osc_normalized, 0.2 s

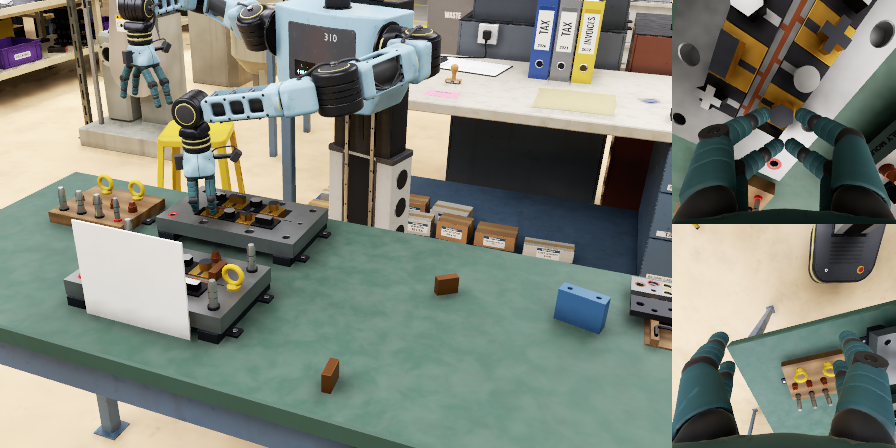R 303 -421 217, 0 0 -100, 0 100 0, 112, tips 19 -66 131, 19 66 131, -19 66 131, -19 -66 131. L 470 -51 75, -5 1 -100, 70 71 -3, 25, tips 18 19 131, 19 -22 131, -19 -8 127, -19 9 127. Base. Camera 1420 997 717, -73 -53 -44, -59 80 1

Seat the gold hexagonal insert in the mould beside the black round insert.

[0.000, 0.000, 0.000, 0.000, 0.000, 0.000, -1.00, 0.000, 0.000, 0.000, 0.000, 0.000, 0.000, 0.000, 0.000, 0.000, 0.000, 0.000, 0.000, -0.029, 0.144, 0.093, -0.001, -0.015, 0.085, -0.06, 0.001, 0.103, 0.000, 0.000, -0.135, -0.005, 0.000, -0.150, 0.025, 0.000, 0.150, 0.025, 0.000, 0.000, 0.000]
